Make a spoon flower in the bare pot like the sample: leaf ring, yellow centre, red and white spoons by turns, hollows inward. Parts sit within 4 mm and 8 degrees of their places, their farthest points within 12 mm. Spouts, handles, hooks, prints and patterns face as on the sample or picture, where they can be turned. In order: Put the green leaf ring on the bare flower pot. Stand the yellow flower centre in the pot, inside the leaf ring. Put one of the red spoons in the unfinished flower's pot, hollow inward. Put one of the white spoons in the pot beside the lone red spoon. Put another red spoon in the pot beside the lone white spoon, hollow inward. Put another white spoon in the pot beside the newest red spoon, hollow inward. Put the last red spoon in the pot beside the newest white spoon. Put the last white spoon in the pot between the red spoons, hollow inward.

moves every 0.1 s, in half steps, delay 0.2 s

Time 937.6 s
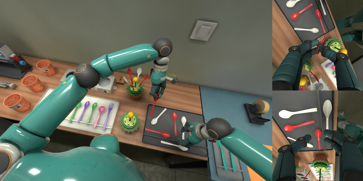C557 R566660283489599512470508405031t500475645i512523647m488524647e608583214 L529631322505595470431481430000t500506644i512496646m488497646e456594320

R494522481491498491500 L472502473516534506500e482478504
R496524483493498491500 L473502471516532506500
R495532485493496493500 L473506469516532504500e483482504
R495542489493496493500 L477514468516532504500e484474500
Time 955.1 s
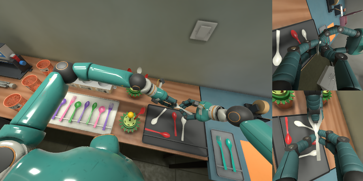C557 R566642313457577547538469587004t500488646i512509646m488508647e608583214 L552640315580558485547423457000t500504644i512495646m488495646e431603331

Rt500448496i500552497m500553496
Rt500467494i500537495m500534494
Rt500484495i500520495m500520495
Rt500495498
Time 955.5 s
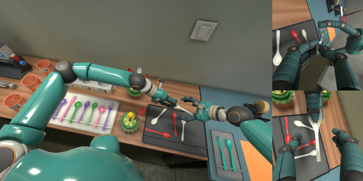C557 R566642313457577547538469587096t500441650i512554652m488554652e608583214 L552640316580558485547423456000t500504644i512495646m488495646e431603331

Rt500496498
R504494496500500498500t500507499i500493499m500493499
R511480487500498498500t500512499i500489499m500489499
R518470482500490496500t500513500i500490499m500490499 L494498503500502502500
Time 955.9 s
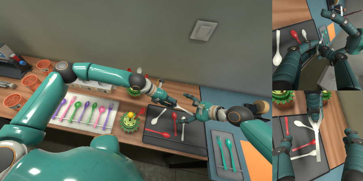C557 R566642313457577547538469587126t500426646i512573647m488573647e608583214 L552640316580558485547423456000t500504644i512495646m488495646e431603331

R520470480501480492500t500510499i500490499m500490499 L485496507502506504500
R518482484501472488500t500507500i500488500m500488500 L477494514505512507500
R509500491501468486500t500505500i500488500m500488500 L466492521509520509500
R502516498502468484500t500505500i500487500m500487500 L460492522511524511500
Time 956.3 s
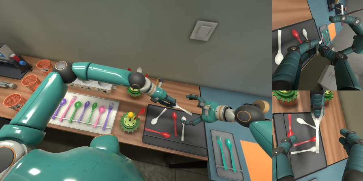C557 R570637309457579544530467589105t500439645i512561647m488561646e607581211 L550640316579559484547424455000t500504644i512495646m488495646e430603331

R500524500502468484500t500506500i500488496m500488496 L460490520511524513500
R500526502501468486500t500507500i500488492m500488492 L462488518511524513500
R498526502501468486500t500508500i500487485m500486485 L462488516511524513500
R498528502500468484500t500509497i500488487m500488487 L462490516511524513500
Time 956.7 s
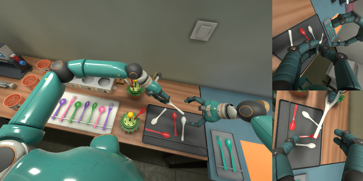C557 R571639308457583534504464593083t500446645i512546646m488546646e608583215 L542638320571566476544432442000t500504644i512495646m488495646e426603331

R498528502500468484500t500509494i500489492m500489492 L464490517511524511500
R498526502501466486500t500509491i500491497m500491497e501506530 L464490515511524511500
R500526502501466486500t500512487i500495499m500495499 L465492513511524513500
R498524502502468484500t500511489i500496499m500496499 L467490511511524513500
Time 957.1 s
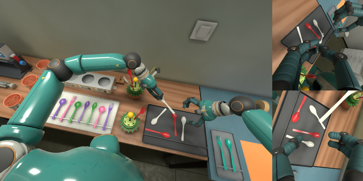C557 R570645308459588523477465591057t500456643i512530631m488530631e609586222 L533636324560574469538441429000t500504644i512495646m488495646e425600331

R496530500502468484500t500509493i500498500m500498500 L467494509511524513500
R498526502501468486500t500507497 L469492509511524513500
R498526502501468486500t500506499 L469492507511524513500
R498526502502468484500t500495503i500498499m500498499 L469492505511522513500
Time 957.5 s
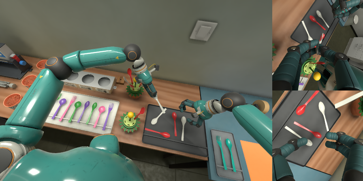C557 R570651308465592514451469581038t500470630i512524630m488524630e610588228 L525634326546582466528450418000t500504644i512495646m488495646e426597331

R498526500502468484500t500502500i500499500m500499500 L468494503511522513500
R498526500501468486500t500502500 L468494503511524513500
R496526502501468486500m500501500 L470496503511524513500t500471480i500523486
R498526500501468486500 L470496499511524513500
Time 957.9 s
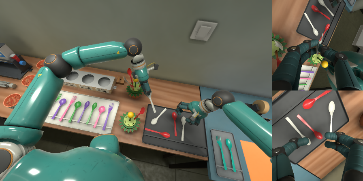C557 R570657308473596507429475566035t500471631i512523630m488523630e610591234 L518633328532588466517459410000t500504644i512495646m488495646e428593330

R498526500502466484500 L468496497511524513500
R496526500502468484500 L468496497511524513500
R496526502501468486500 L470496497511524513500
R498530502501468486500 L470498495511524511500
